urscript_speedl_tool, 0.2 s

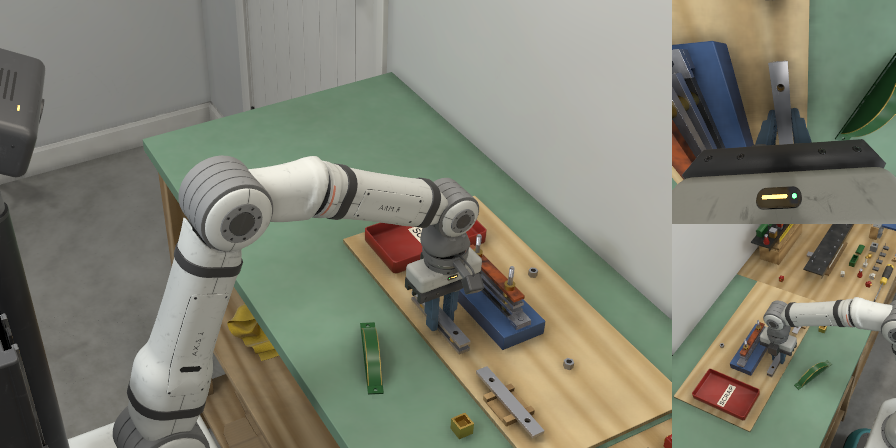R 157 1130 1200, 0 100 0, -88 0 -47, 20. Base. Camera 1154, -1 62 79, 100 1 0

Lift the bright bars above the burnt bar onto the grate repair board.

speedl(in_tool([0.000, 0.000, 0.010, 0.00, 0.00, 0.00]), a=5)
rq_move(255)
set_base([0.000, 0.000, 0.00])
